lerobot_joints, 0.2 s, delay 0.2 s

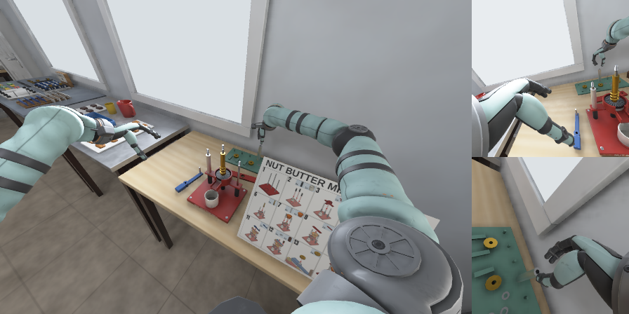R joints 66 78 -66 67 86 -62 63, 595 -550 983, -1 0 -100, 84 -54 -1, 30, tips 13 18 104, 20 61 105, 6 61 105. L joints 79 24 -39 66 100 -70 35, 603 -67 1108, -17 -48 -86, -79 59 -17, 81, tips 13 9 103, 20 -87 105, 5 -88 106. Torso joints 273. Base. Head -34 34. Camera 118 -52 1412, 63 -46 -63, -55 -83 5
{"right_j1.pos": 66.3, "right_j2.pos": 77.9, "right_j3.pos": -66.4, "right_j4.pos": 66.6, "right_j5.pos": 86.4, "right_j6.pos": -62.3, "right_j7.pos": 62.9, "right_grip.pos": 37, "right_thumb_x.pos": 12.5, "right_thumb_y.pos": 18.1, "right_thumb_z.pos": 104.3, "right_index_x.pos": 19.7, "right_index_y.pos": 60.8, "right_index_z.pos": 105.5, "right_middle_x.pos": 5.9, "right_middle_y.pos": 60.8, "right_middle_z.pos": 104.7, "left_j1.pos": 79.0, "left_j2.pos": 24.2, "left_j3.pos": -39.0, "left_j4.pos": 66.0, "left_j5.pos": 100.0, "left_j6.pos": -70.2, "left_j7.pos": 35.3, "left_grip.pos": 100, "left_thumb_x.pos": 12.7, "left_thumb_y.pos": 9.4, "left_thumb_z.pos": 103.4, "left_index_x.pos": 19.7, "left_index_y.pos": -87.2, "left_index_z.pos": 105.0, "left_middle_x.pos": 5.0, "left_middle_y.pos": -88.5, "left_middle_z.pos": 105.5, "t1.pos": 273.2, "forward.pos": 0.0, "left.pos": 0.0, "turn_left.pos": 0.0, "pan.pos": -33.8, "tilt.pos": 34.5}

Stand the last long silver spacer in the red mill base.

{"right_j1.pos": 64.9, "right_j2.pos": 76.9, "right_j3.pos": -66.6, "right_j4.pos": 65.2, "right_j5.pos": 85.1, "right_j6.pos": -59.9, "right_j7.pos": 62.2, "right_grip.pos": 37, "right_thumb_x.pos": 12.7, "right_thumb_y.pos": 18.8, "right_thumb_z.pos": 104.2, "right_index_x.pos": 19.6, "right_index_y.pos": 60.8, "right_index_z.pos": 105.5, "right_middle_x.pos": 5.9, "right_middle_y.pos": 60.9, "right_middle_z.pos": 104.8, "left_j1.pos": 79.0, "left_j2.pos": 24.2, "left_j3.pos": -39.0, "left_j4.pos": 66.0, "left_j5.pos": 100.0, "left_j6.pos": -70.2, "left_j7.pos": 35.3, "left_grip.pos": 100, "left_thumb_x.pos": 12.4, "left_thumb_y.pos": 10.3, "left_thumb_z.pos": 103.2, "left_index_x.pos": 19.8, "left_index_y.pos": -88.8, "left_index_z.pos": 105.1, "left_middle_x.pos": 5.0, "left_middle_y.pos": -89.1, "left_middle_z.pos": 105.4, "t1.pos": 273.3, "forward.pos": 0.0, "left.pos": 0.0, "turn_left.pos": 0.0, "pan.pos": -33.8, "tilt.pos": 34.5}
